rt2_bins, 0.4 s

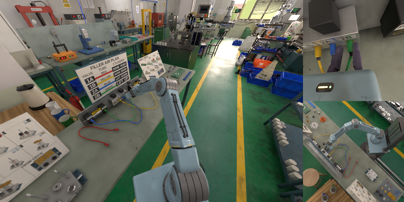R 803 140 61, 62 52 -59, 64 -77 -1, 26. Camera 20 159 641, 71 -23 -66, -31 -95 0

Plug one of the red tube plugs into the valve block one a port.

0 114 116 159 128 128 126 161
